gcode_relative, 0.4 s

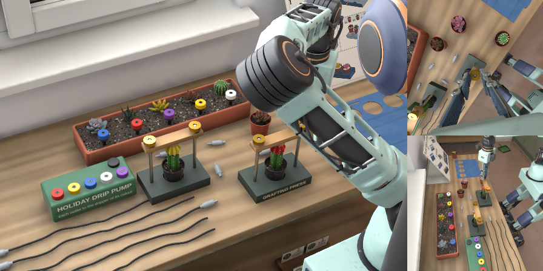R 407 -40 176, 2 0 -100, -73 -69 -1, 27. Base. Camera -477 704 1183, 64 -36 -68, -47 -88 2

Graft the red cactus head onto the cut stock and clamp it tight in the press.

G91 G1 X-0.1 Y0.8 Z0.0 A0.0 B0.3 C-0.1 S37.1
